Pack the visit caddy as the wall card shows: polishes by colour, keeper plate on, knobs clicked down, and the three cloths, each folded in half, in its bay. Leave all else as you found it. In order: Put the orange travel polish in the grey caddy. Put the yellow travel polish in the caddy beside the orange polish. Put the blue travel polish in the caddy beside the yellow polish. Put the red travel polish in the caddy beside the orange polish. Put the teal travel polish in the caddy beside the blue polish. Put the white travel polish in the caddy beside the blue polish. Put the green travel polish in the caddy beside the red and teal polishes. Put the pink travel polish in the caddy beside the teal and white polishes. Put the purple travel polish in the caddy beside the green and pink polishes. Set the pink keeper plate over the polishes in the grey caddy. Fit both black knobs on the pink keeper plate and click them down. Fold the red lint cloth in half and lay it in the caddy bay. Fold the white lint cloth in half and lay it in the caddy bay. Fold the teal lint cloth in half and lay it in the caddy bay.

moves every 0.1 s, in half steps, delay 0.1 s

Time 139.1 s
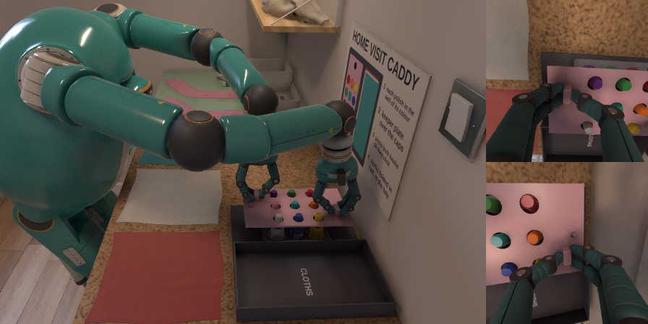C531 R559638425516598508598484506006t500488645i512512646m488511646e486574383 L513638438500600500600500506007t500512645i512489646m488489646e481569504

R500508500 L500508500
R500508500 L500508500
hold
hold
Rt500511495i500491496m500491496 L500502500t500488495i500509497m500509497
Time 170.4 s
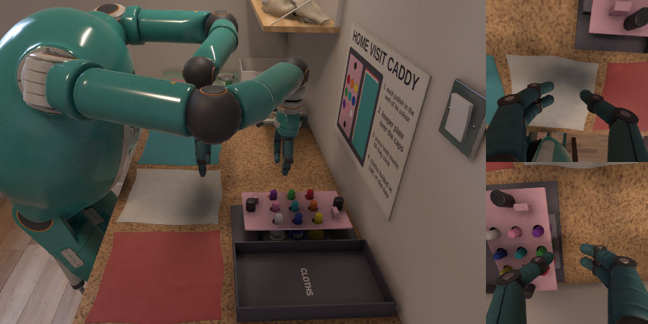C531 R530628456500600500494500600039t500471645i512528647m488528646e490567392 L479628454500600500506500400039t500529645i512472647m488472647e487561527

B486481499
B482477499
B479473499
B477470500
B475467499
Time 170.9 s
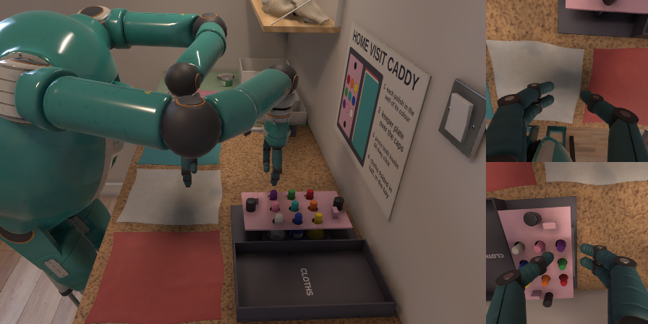C531 R520628442500600500494500600039t500471645i512528647m488528646e481567379 L469628440500600500506500400039t500529645i512472647m488472647e478561513

B473464499
B472463499
B472463499
B471463499
B472464499
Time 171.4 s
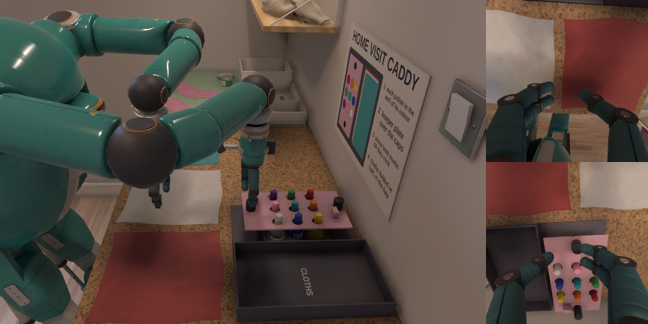C531 R506628421500600500494500600039t500471645i512528647m488528646e467567358 L455628419500600500505500400039t500529645i512472647m488472647e465561492

B473465500
B475467500
B477470499
B479473499
B482477499
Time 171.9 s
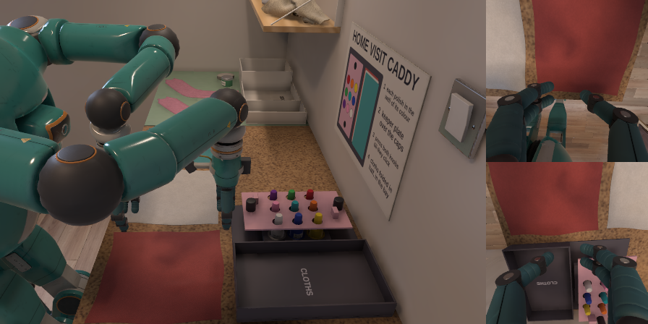C531 R494628403500600500494500600039t500471645i512528647m488528646e454567340 L443628400500600500505500400039t500529645i512472647m488472647e453561474

B486481500
B490486500
R503502501498500501500 B493491500
hold
hold
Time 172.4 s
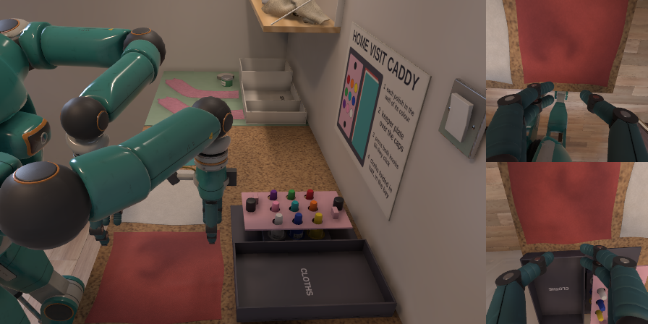C531 R489628395500600500495500600039t500471645i512528647m488528646e449567333 L438628393500600500505500400039t500529645i512472647m488472647e448561467

R501500504
hold
hold
hold
hold
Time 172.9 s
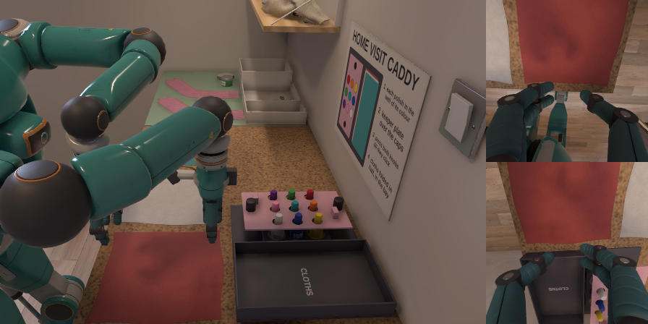C531 R489628396500600500495500600039t500471645i512528647m488528646e450567333 L438628394500600500505500400039t500529645i512472647m488472647e448561467

hold
R500504500 L500504500
R500510500 L500510500
R498522501 L500520500
R498532501 L502530499
R497542499 L502542499
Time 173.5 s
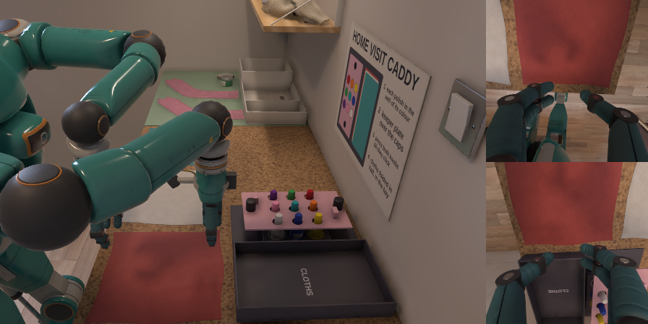C531 R489633396500600500494500600039t500471645i512528647m488528646e450569333 L439633394500600500505500400039t500529645i512472647m488472647e448564467

R497550499 L503550501
R497558499 L503556501
R497560499 L500556500500498500500
R499554498 L500552500
R500546500 L500546500
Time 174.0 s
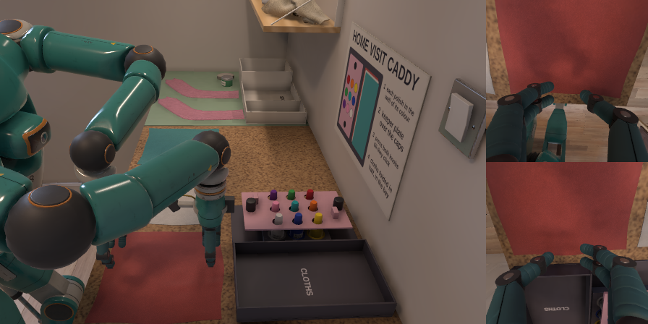C531 R488647396499600500495500600039t500471645i512528647m488528646e449577334 L439646394500600500506500400039t500529645i512472647m488472647e447572466

R500536500 L500536500
R500528500 L500528500
R500520500 L500518500
R500512500 L500510500
R500504500
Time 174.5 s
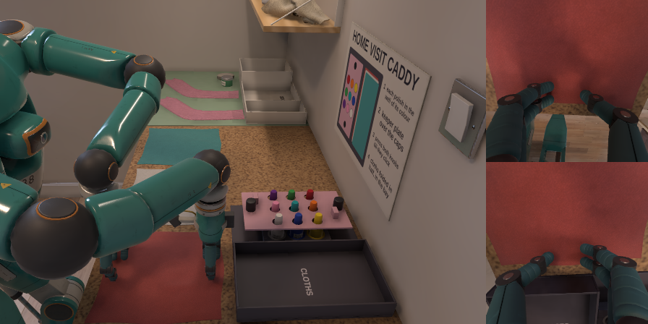C531 R488654396500600500495500600039t500471645i512528647m488528646e449581335 L439653394500600500506500400039t500529645i512472647m488472647e447576466

L500502500
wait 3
R500502500 L500502500
R500504500 L500506500
R500508500 L500508500
R500508500 L500506500
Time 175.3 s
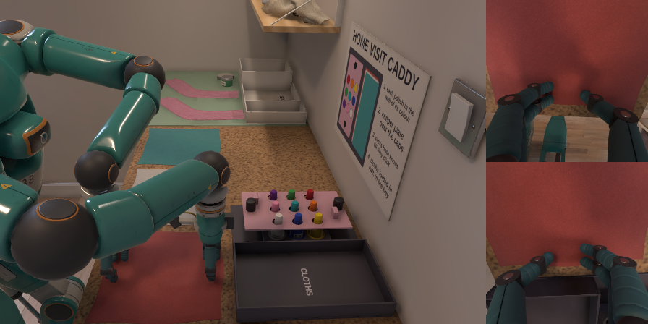C531 R488654396500600500495500600039t500471645i512528647m488528646e449581335 L439654394500600500506500400039t500529645i512472647m488472647e447577465

R500506500 L500506500
R500508500 L500506500
Ri500501500 L500506500m500499500
Rm500501501
Ri500502501
Rm500502501 Lm500499501
Lt500501501
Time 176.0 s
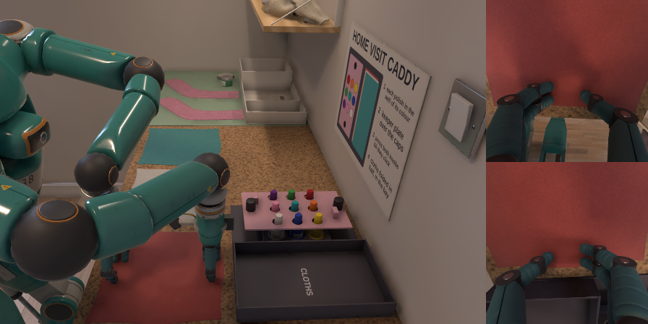C531 R488655396500600500494500600039t500471646i512528647m488527647e449581335 L439654393500600500506500400039t500528646i512472647m488472646e447577465

Rt500500501i500503501m500502502
Li500499501
Rm500503502
R499508498t500504500i500497501m500497501 Lt500496500i500504500m500503500
Rt500506500i500495500m500495500 Lt500495500i500505500m500505500
R499506498i500495500
Rt500506500i500494500m500494500 Lt500499500i500506500
Rt500506500i500494500 L500506500m500505500
Rt500506500i500494500m500498500 L500504500i500501500m500505500
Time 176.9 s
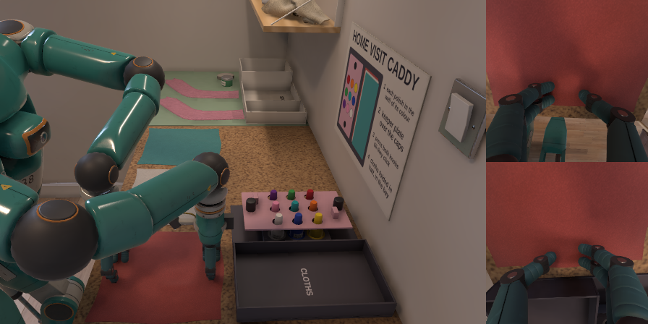C531 R488655396500600500494500600030t500476646i512523647m488525647e449581335 L439654394500600500506500400036t500527646i512473647m488474647e447577465

Rt500507499i500494499m500499499 Lm500505500
Rt500507499i500493499 Lm500506500
Rt500507499
Rt500506500i500498499 Lt500494498i500505498m500505498
R500508494t500505500 L501506497t500483495i500513497m500513496
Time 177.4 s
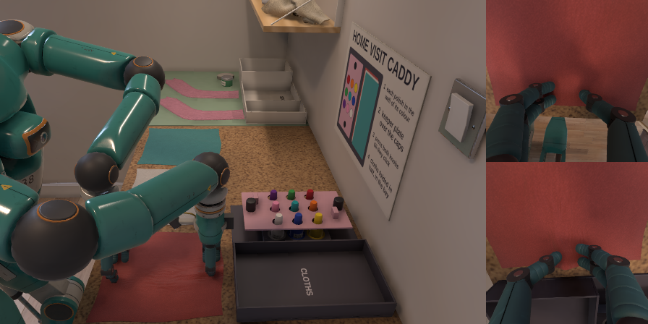C531 R488655397500600501494499600018t500486645i512521647m488524646e449581335 L439654394500600500506500400034t500526646i512475647m488477647e447577465

Rt500505500 Lt500475490i500520494m500520493
Rt500505500i500499500 Lt500476490i500519494m500521493
Rt500505500i500499500 Lt500483492i500515494m500516494
R500500500500500500500t500505500 Lt500511508i500494505m500493505
Rt500503498i500496499m500498500 Lt500511509i500494506m500494506
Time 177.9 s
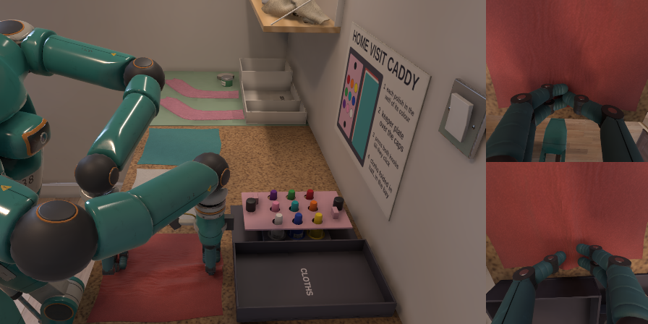C531 R488655396500600500495500600015t500491646i512522647m488524646e449581335 L439655393500600500506500400000t500502637i512494641m488495641e447577465

Rt500503498i500495499m500497500 Lt500509508i500496505m500496505
Rt500502499m500496500 Lt500500502i500501502m500500502
Lt500497501i500503501m500503501
Rt500502499i500497499 Lt500496500i500504500m500504500
Rt500512494i500490497m500490497 Lt500496500i500505500m500504500
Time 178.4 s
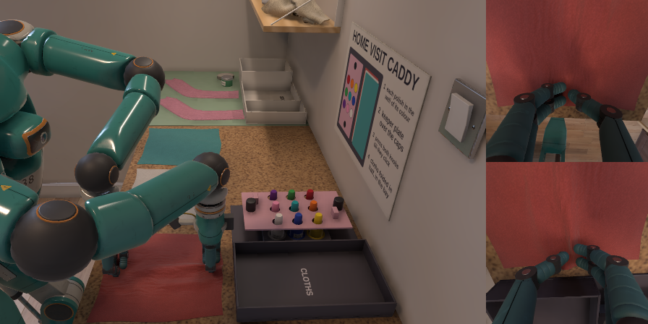C531 R488655396500600500495500600007t500495644i512518646m488520646e449581335 L439654393500600500506500400001t500510646i512491647m488492647e447577465

Rt500520488i500483493m500483494 Lt500495500i500506500m500505500
Rt500520488i500482493m500482493 Lt500499500i500506500m500505500
Ri500486494 Li500501499m500505500
Rt500512493m500487495 Lt500490495i500509496m500507497
R502502499 Lt500480489i500515492m500513492
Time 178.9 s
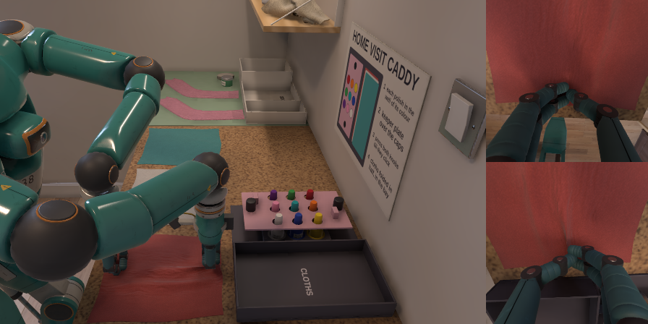C531 R488655396500600500494500600000t500506639i512509643m488513644e449581335 L439654394500600500506500400000t500508646i512495647m488498647e447577465

Ri500488495 Lt500474484i500520489m500518488
Rt500512492i500487495m500486494 Lt500477486m500518490
hold
Rt500513492
Ri500487494
Rm500485494
Ri500486494
Rt500513491
hold
Rt500514491
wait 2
Ri500485494m500484493
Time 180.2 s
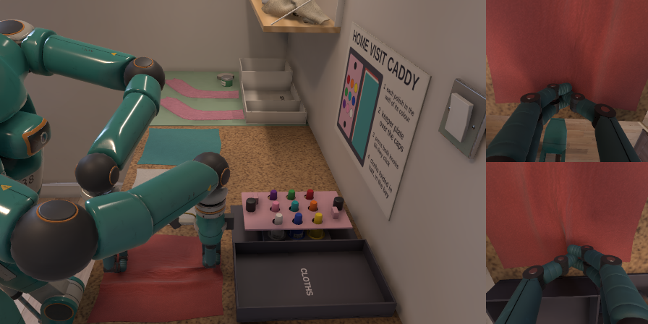C531 R488654396500600500495500600000t500507640i512508645m488513645e449581335 L439655394500600500506500400000t500501643i512499645m488500645e447577465

hold
Ri500485493
Rt500515490
hold
hold
hold
Ri500485493
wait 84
Li500517491
R500502500t500504497i500493497m500492496 L500500500t500490493i500507495m500506495
Rt500476505i500515502m500512501 Lt500517502i500481502m500481502
Rt500456506i500531502m500530501 Lt500535503i500461502m500462502
Rt500450505i500531503m500534502 Lt500540503m500457502
R500500500t500458500i500527501 Lt500536501i500463500m500460500
R501496497t500469497m500512500 L501500502t500522499i500472498m500468498
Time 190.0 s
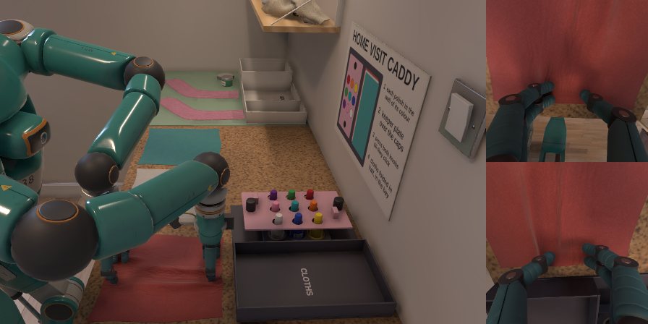C531 R488654396500600500495500600068t500456646i512540647m488543647e449581335 L439654393500600500506500400066t500543646i512461647m488459647e447577465

R501492497t500479496 L501496502t500509499i500478497m500476497
R500492496t500486497i500504499m500502500 L500492500t500501500m500488498
R499496496t500502501 L501490497t500499500i500502500m500504500
R499498496t500510503 Lt500499500i500508502m500510502
Rt500512503 L502498499i500509502m500510502
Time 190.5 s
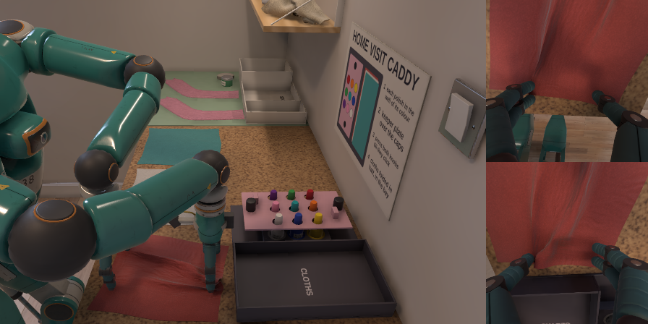C531 R488653395500600500495500600081t500447645i512546647m488546647e448580334 L439653393500600500506500400081t500547645i512450646m488449646e447576465

R500500500 Lm500506501
Rt500504500
Rt500502500
Rt500501500 Li500501500m500501500
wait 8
R500504500 L500504500
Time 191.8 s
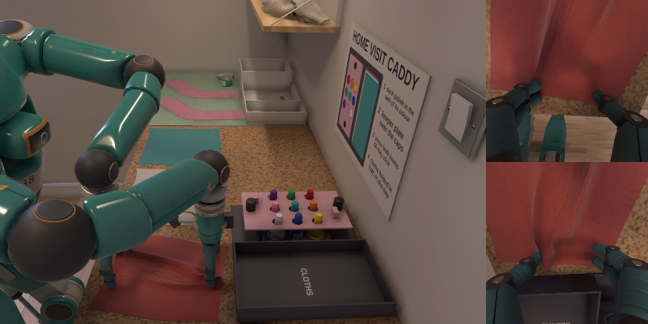C531 R488653395500600500495500600075t500453646i512546646m488546647e448580334 L439652393500600500506500400077t500547645i512454647m488454646e447576465

R500506500 L500506500
hold
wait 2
R500502500 L500502500
R500506500 L500506500
R500510500 L500508500
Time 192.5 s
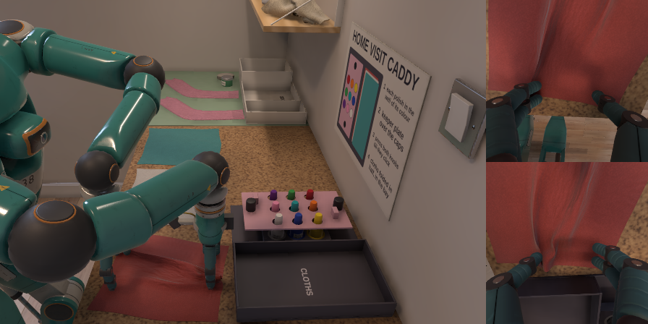C531 R488654395500600500495500600075t500453646i512546646m488546647e448581334 L439653393500600500506500400077t500547645i512454647m488454646e447576465

R500510500 L500508500
R500508500 L500508500
R500510500t500499500 L500510500
hold
hold
